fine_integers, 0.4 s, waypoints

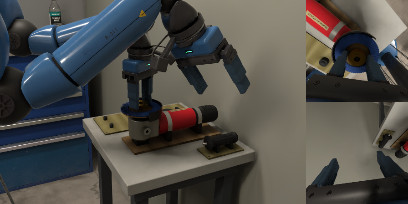R 553 -288 247, 57 -9 -82, -27 92 -28, 94. L 494 -25 128, 1 0 -100, -87 -49 -1, 47. Base. Camera 157 -781 449, 41 83 -36, 90 -44 2
55314,-28807,24682,-4639,25097,-2620,9400,49366,-2502,12829,-27105,15769,-63,4705,0,0,0

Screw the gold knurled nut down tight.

55314,-28804,24682,-4639,25098,-2619,9400,49377,-2497,12853,-29362,11021,-140,4705,-15,-1,0
